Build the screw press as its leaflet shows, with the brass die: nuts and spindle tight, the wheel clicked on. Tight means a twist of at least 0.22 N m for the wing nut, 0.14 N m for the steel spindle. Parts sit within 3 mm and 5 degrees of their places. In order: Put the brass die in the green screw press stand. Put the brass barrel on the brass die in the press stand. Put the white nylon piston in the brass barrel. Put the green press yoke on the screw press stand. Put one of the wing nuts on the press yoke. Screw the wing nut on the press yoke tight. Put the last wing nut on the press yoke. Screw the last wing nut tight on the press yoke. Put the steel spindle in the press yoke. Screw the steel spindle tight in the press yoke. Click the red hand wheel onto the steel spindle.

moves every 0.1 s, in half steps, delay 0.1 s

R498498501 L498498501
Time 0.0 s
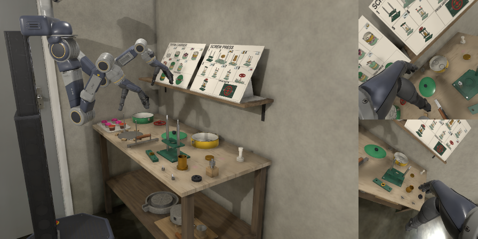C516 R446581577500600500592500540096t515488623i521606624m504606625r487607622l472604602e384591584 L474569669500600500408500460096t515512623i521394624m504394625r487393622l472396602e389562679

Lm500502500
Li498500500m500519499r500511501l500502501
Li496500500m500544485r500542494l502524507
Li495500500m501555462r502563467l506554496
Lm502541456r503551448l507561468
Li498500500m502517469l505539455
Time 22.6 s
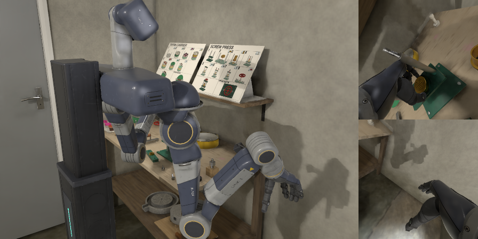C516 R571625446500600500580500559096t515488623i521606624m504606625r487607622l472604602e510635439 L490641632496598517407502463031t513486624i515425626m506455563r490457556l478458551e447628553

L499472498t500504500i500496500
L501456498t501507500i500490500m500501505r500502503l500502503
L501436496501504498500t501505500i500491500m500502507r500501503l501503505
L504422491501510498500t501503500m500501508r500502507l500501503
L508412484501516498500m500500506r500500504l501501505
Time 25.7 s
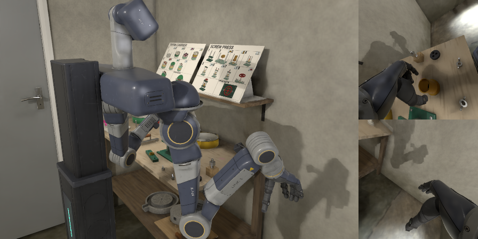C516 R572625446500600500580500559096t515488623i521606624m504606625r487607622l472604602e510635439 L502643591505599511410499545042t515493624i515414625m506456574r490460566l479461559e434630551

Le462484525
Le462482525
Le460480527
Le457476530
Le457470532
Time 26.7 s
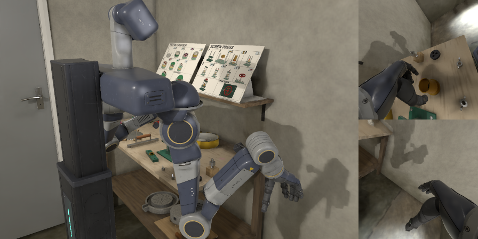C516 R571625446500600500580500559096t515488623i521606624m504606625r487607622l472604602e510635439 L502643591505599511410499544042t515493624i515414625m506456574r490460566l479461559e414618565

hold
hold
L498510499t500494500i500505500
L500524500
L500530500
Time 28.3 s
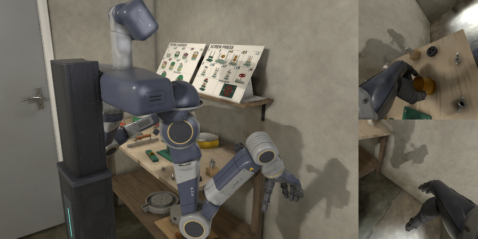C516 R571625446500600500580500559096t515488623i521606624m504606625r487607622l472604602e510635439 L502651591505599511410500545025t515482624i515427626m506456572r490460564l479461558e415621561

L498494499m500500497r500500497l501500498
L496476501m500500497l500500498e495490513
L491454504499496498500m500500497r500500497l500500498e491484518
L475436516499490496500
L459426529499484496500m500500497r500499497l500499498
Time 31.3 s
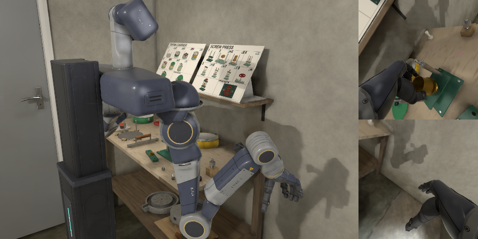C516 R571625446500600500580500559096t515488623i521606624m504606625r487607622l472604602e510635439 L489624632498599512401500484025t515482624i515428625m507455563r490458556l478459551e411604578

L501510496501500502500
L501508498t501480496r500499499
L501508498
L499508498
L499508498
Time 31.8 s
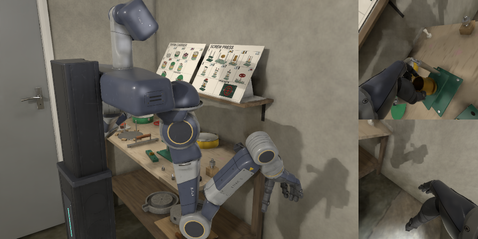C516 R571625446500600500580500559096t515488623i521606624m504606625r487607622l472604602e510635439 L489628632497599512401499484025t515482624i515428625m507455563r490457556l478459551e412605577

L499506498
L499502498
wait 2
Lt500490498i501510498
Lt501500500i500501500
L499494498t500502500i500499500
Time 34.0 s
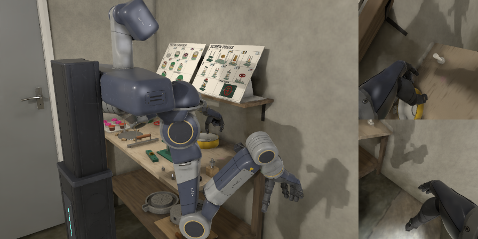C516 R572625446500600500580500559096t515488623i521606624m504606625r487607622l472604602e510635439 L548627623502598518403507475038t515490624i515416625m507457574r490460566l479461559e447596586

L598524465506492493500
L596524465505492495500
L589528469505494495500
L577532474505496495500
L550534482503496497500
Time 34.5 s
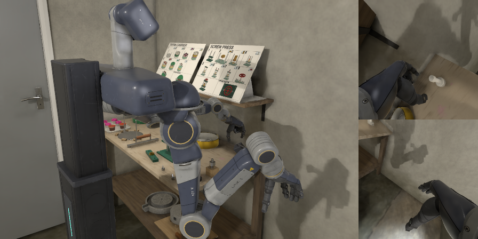C516 R572625446500600500580500559096t515488623i521606624m504606625r487607622l472604602e510635439 L574634614505597523405512470038t515490624i515416625m507457574r490460566l479461559e468594580

L525530490503498497500e525496484
L507520498
hold
hold
hold
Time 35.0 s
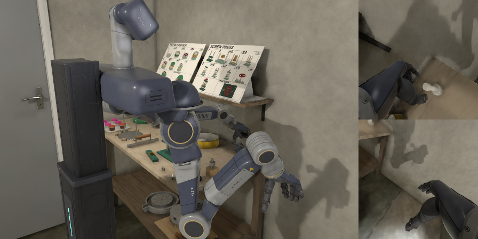C516 R571625446500600500580500559096t515488623i521606624m504606625r487607622l472604602e509634439 L580640612506597524406514469038t515490624i515416625m507457574r490460566l479461559e475593575

hold
hold
hold
L496498501
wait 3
L498508499t500495500i500505500
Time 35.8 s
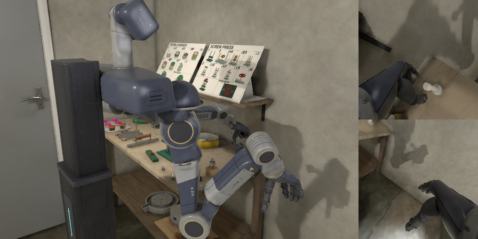C516 R572625446500600500580500559096t515488623i521606624m504606625r487607622l472604602e509634439 L580640612507597524406514469038t515490624i515416625m507457574r490460566l479461559e475593576

L498520499
L499526498i500505500
L497524497500498500500t500496500i500505500
L497518497i500505500
L498510499t500496500i500505500
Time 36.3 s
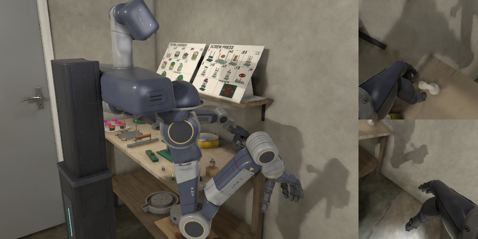C516 R572625446500600500580500559096t515488623i521606624m504606625r487607622l472604602e509634439 L580646612506597524406514468029t515484624i515423626m507457574r490460566l479461559e475595574

Lt500496500i500505500
Lt500496500i500505500
Lt500496500i500505500
Lt500496500i500505500
Lt500496500i500505500
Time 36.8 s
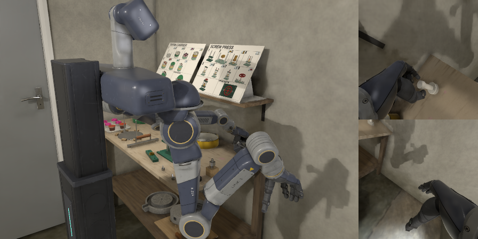C516 R572625446500600500580500559096t515488623i521606624m504606625r487607622l472604602e509634439 L580647612506597524406514468020t515479624i515431626m507457574r490460566l479461559e476595574

Lt500495500i500506500
Lt500495500i500506500
Lt500495500i500506500
Lt500499500i500502500
Lt500495499i500505498m500500499
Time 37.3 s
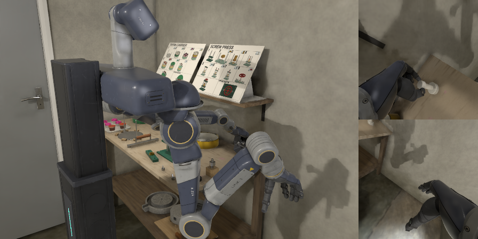C516 R572625446500600500580500559096t515488623i521606624m504606625r487607622l472604602e509634439 L580646612506597524406514468012t515474625i515437626m507457574r490460566l479461559e476595574

Lt501491498i502510497m500500497r500500497l500499498
Lt501488497i502512496l501500497
L496496499m500500497r500500497l501500497
L492478500t501487497i502512497m500500497r500500497l501500498
L485458502m500500497r500500497l500500498
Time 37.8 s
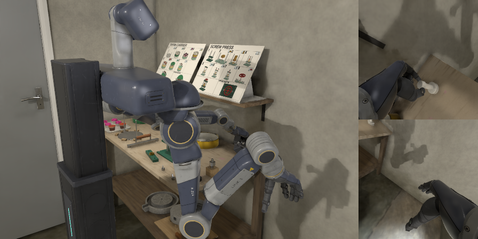C516 R572625446500600500580500559096t515488623i521606624m504606625r487607622l472604602e509634439 L579646612506597524406514468010t515473625i516439625m507457571r490460563l479461556e476595574

L463446509m500500497r500500497l500500498
L438444515
L420448521i501512496m500500497r500499497l500499498e429508533
L412452523500498500500e426506532
L410454522m500500497l500499498
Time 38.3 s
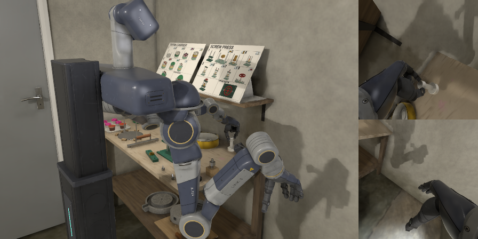C516 R571625446500600500580500559096t515488623i521606624m504606625r487607622l472604602e509634439 L565632617507597525406515468010t515473625i516439626m507456566r490459558l479460553e463596581

L408456520498498501500m500500497r500499498l500499498
L408458522
L408458522
L410458522t502487497i502511496m500499499r499498499l500499500
L409460524499498502500
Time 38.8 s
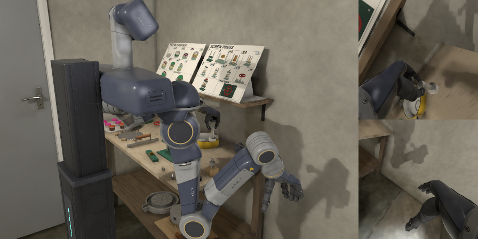C516 R571625446500600500580500559096t515488623i521606624m504606625r487607622l472604602e510635439 L540620623506597524407515466010t515473625i516440626m507456563r490458556l478459551e443599585

L409460526e437494502
L407460525e437492502
L407460525500498500500e441494497
L408464522e444496494
L407464517
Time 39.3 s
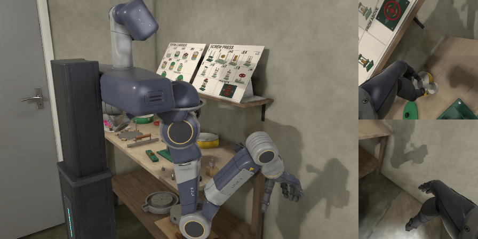C516 R571624446500600500580500559096t515488623i521606624m504606625r487607622l472604602e510635439 L515609630506597525408515465011t515473625i516439625m507455563r490457556l478458551e425599585

L406466511
L410474504499498502500
L419486500
L443502496
L468516496
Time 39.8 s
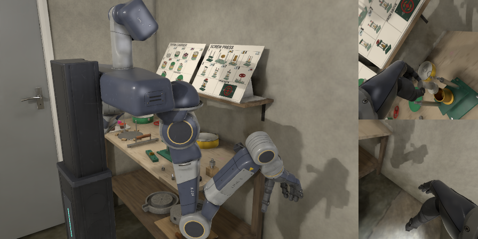C516 R571624446500600500580500559096t515488623i521606624m504606625r487607622l472604602e510635439 L491603633505597525408514464011t515473625i516439625m507455563r490457556l478458551e411600580

L488514497498500499500
hold
hold
L499496498
hold
hold
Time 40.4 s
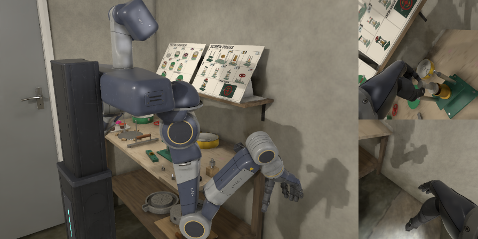C516 R571625446500600500580500559096t515488623i521606624m504606625r487607622l472604602e510635439 L489606632505597524408514464011t515473625i516439625m507455563r490457556l478458551e408602578

L501504498501500504500
L502510499500500506500
L502512499
L501510498e496500499
L499510498
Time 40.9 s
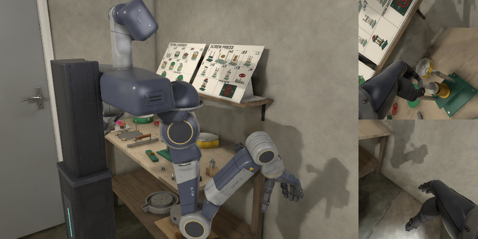C516 R571625446500600500580500559096t515488623i521606624m504606625r487607622l472604602e510635439 L489608632502597524407511464011t515473625i516439625m507455563r490457556l478458551e409602578

L499510498
L499514498
L499520498
L499528498t503486497
L499534498
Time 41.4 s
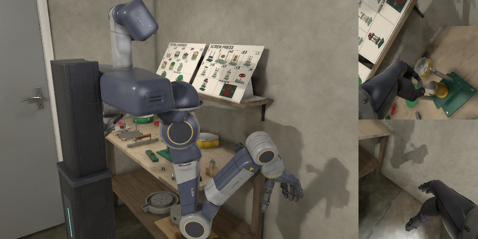C516 R571625446500600500580500559096t515488623i521606624m504606625r487607622l472604602e510635439 L489612632503597524407511464011t515473625i516439625m507455563r490457556l478458551e408604576

L499536498
L501532498
L501524498
L499514498t501487496
L499508498
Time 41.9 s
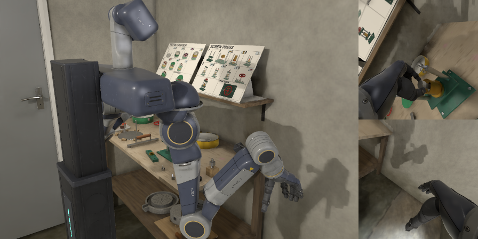C516 R571625446500600500580500559096t515488623i521606624m504606625r487607622l472604602e510635439 L489621632503597524407511464010t517473625i516439626m507455563r490457556l478458551e408610572

L499506498
hold
hold
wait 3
L501498496
hold
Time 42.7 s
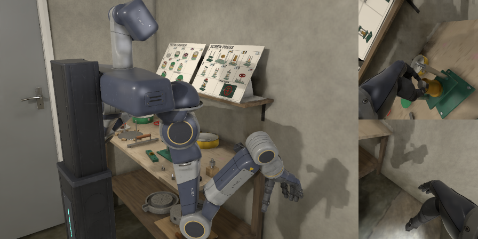C516 R571625446500600500580500559096t515488623i521606624m504606625r487607622l472604602e510635439 L489623632503597524407511464010t516473624i516439626m507455563r490457556l478458551e408610571

hold
hold
L499496498t500494499i500506499
L499492498t501500500i500501500
L499488498t500502500i500499500
L499484498t500503500i500498500
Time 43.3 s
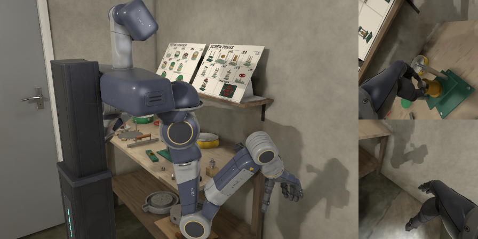C516 R571625446500600500580500559096t515488623i521606624m504606625r487607622l472604602e510635439 L489622632503597524407511464012t516473625i515438626m507455563r490457556l478458551e409610571

L499472498t500503500i500496500e496480514
L490460497t500507500i500490500m500500502r500501502l500501501
L461466492496500499500t499512500i500485500m500501507r501504503l501502505
L431482486490500497500t499508500m500502508r500501505l500501503
L419514485486500498500m499501507r500501503l501502504
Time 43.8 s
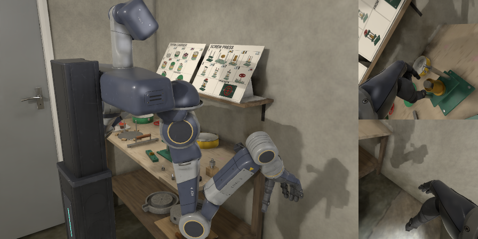C516 R572625446500600500580500559096t515488623i521606624m504606625r487607622l472604602e509634439 L486615631503597523408511464025t516482625i516428626m507456565r490458558l478459553e406607573

L421544486485500500500m499500505r500499505l501502503
L435566489485500502500l501501503e479526455
L449580491485500502500r500499503e486526459
L458588493486500505500m500500501r500500502l500500502
L467590493486500505500
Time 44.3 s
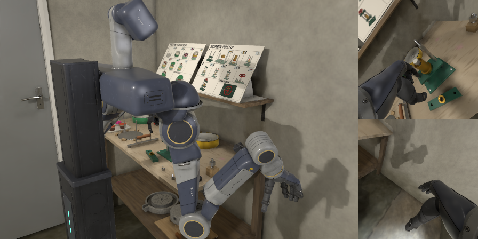C516 R571625446500600500580500559096t515488623i521606624m504606625r487607622l472604602e510635439 L467628628503599510408506462032t515486625i516421626m506457573r490459564l479461558e399613561

L473586493489500503500
L479578494491500502500r500501501
L486558496496500501500
L494538498
L499518498e499500498
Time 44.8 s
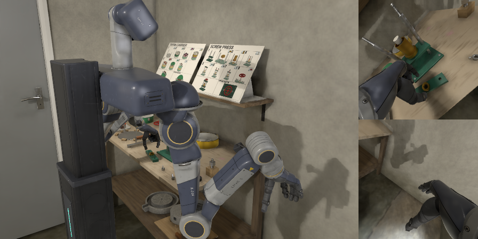C516 R571625446500600500580500559096t515488623i521606624m504606625r487607622l472604602e510635439 L460651627500600500407500462032t515486625i516421626m506457574r490460566l479461559e402620554

L499504498
hold
L499498498500500500500
L501500498t500496500i500505500
L500510500t500495500i500506500
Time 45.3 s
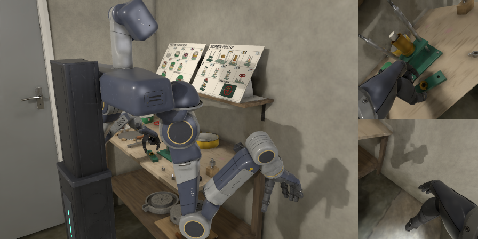C516 R571625446500600500580500559096t515488623i521606624m504606625r487607622l472604602e510635439 L460653627500600500407500462032t515486625i516421626m506457574r490460566l479461559e401620553

L500524500i499506500
L501532498t499495499i499507499
L499530498t500495500i500507500
L499522498t500496500i500507500
L501512498t500496500i500506500
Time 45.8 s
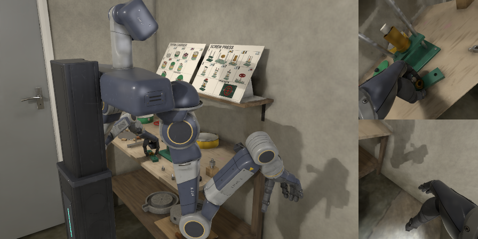C516 R571625446500600500580500559096t515488623i521606624m504606625r487607622l472604602e510635439 L460660627500600500407500462019t515478624i515431626m506457574r490460566l479461559e403621551

Lt500496500i500501499
Lt500499500i500505499
Lt501490498i502513497m500499499r500500499l500499499
Lt501482495i503522493m500500497r500500497l501500497
Lt502476492i504527490m500500497l501499497
Lm500500497r500500497
Lt502476493m500500497r500500497l501500498
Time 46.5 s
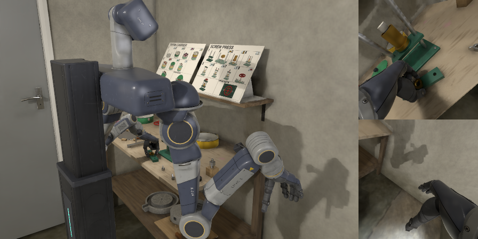C516 R571625446500600500580500559096t515488623i521606624m504606625r487607622l472604602e510635439 L460661627500600500407500462015t515475624i515434625m506457571r490460563l479461557e403622551

Lm500500497l500500498
Lm500500497r500500497l500500498
R499494498 L498494499
R499486498e500486500 L498484499m500500497r500499497l500499498e497482503
R499476498e496474501 L499472498e498470501
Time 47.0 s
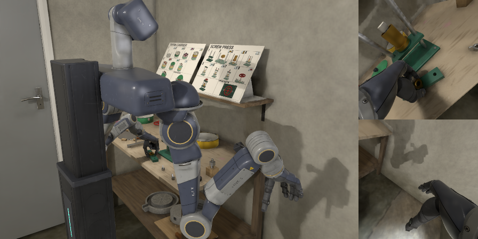C516 R571624446500600500580500559096t515488623i521606624m504606625r487607622l472604602e510635439 L460661627500600500407500462015t515476624i515435625m506456567r490460559l479460554e403622551

R499468498e496464501 L499462498m500500497l500499498e499464502
R499460496e502462501 L499452498m500499498r499499498e501460504
R501452496e510458501 L501442498e498456506
R501452498e510458501 L501442498e498456506
R499454498e506458500 L501448498e499458504
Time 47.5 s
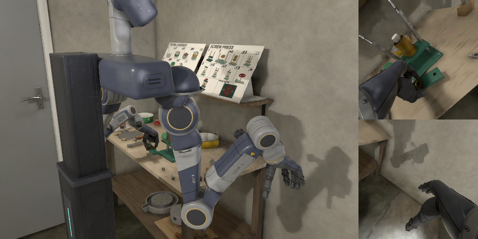C516 R571613446500600500580500559096t515488623i521606624m504606625r487607622l472604602e511625439 L460650627500600500407500462015t515476624i515435625m506456563r490458556l478459552e403612551

R499458498e502460501 L499454498m500499499r500498499l500499499e501458502
R499460498e500460500 L499456498e499458502
R499462496e498460499 L499458498e499460502
R499460496e500460500 L501456498e501458502
R501458496e502458501 L501454496e501458502
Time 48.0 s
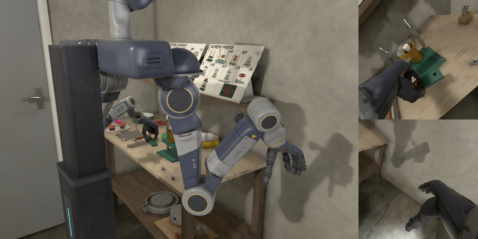C516 R571601446500600500580500559096t515488623i521606624m504606625r487607622l472604602e512614439 L460638627500600500407500462016t515476624i515435625m506455563r490457556l478458551e403601551

R501460498e498458499 L501454496e499458502
R499460498e498460499 L499454496e499458502
R499462496e498460499 L499456498e499458502
R499460496e500460500 L499454498e501458502
R499458498e502460501 L499454498e501458504
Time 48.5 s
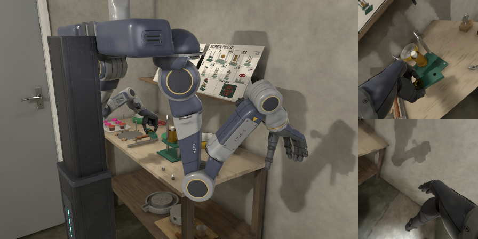C516 R571590446500600500580500559096t515488623i521606624m504606625r487607622l472604602e512602439 L460627627500600500407500462016t515476624i515435625m506455562r490457556l478458551e403589551

R501460498e500460500 L501456498e501458502
R501462496e498460499 L501456498e501458502
R499458496e502460501 L499454496e499458502
R499460496e500460500 L499454496e499458502
R499460498e498460499 L499456498e499458502
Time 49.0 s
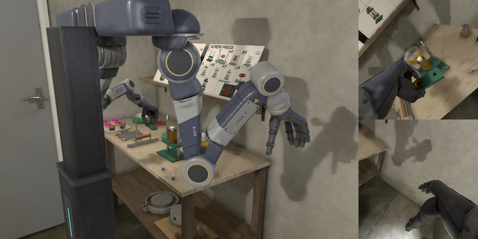C516 R571578447500600500580500559096t515488623i521606624m504606625r487607622l472604602e512591439 L460615627500600500407500462016t515476624i515435625m506455562r490457556l478458551e403578551

R499460498e500460500 L499454498e501458502
R499460496e500460500 L499454496e501458502
R499460496e499460502 L501456496e499458502
R499464496e494460500 L499460498e501458502
R499474496e484462498 L499468498e502460501
